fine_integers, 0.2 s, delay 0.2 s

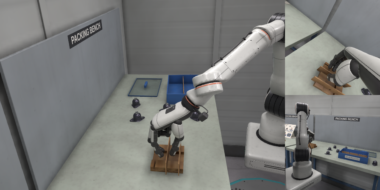R 459 446 73, 0 0 -100, 98 21 0, 18, tips 21 47 177, 34 86 178, 9 86 178, -14 57 93, -30 56 84. Base. Camera 218 1177 655, 37 -83 -42, -92 -38 -6
45938,44637,7255,19659,24429,0,1763,2107,4688,17703,3368,8578,17809,915,8585,17826,-1388,5736,9342,-3028,5551,8443,0,0,0

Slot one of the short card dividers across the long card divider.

45976,44646,5025,19669,24428,19,590,2107,5388,17703,3368,8070,17809,915,7985,17826,-1392,5731,9285,-3011,5584,8363,20,-15,-1
